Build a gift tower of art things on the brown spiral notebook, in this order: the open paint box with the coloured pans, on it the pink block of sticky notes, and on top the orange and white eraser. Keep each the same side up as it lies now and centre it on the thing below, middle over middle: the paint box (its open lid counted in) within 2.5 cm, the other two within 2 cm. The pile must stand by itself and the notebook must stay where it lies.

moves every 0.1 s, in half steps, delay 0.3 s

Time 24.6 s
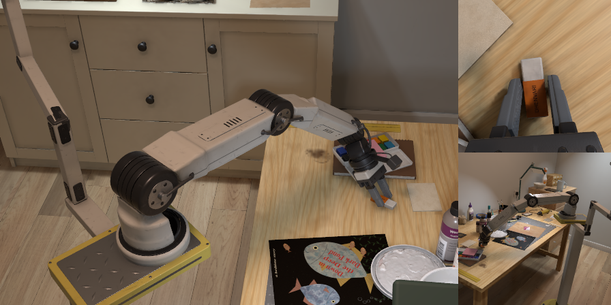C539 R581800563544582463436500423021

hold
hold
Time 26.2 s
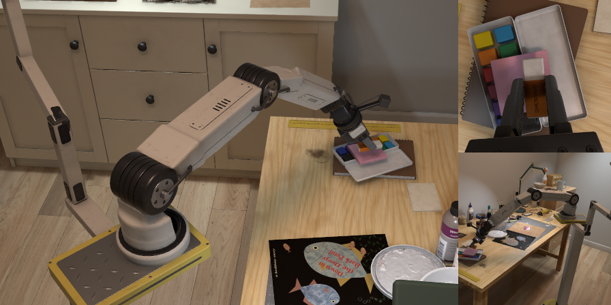C539 R577785603555582517530499405021

R500514500
hold
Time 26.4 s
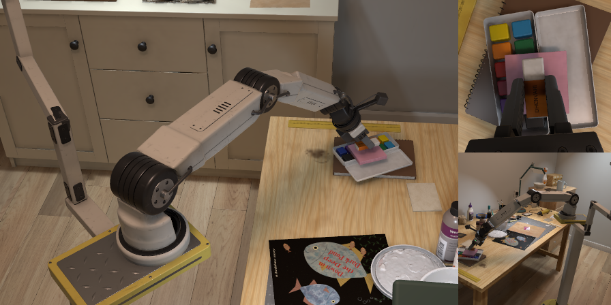C539 R577787605554582520535500406021

hold
R500500500500500500520
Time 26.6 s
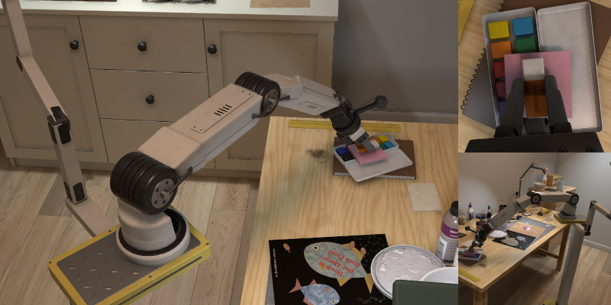C539 R577790605554582520534500406021

hold
hold
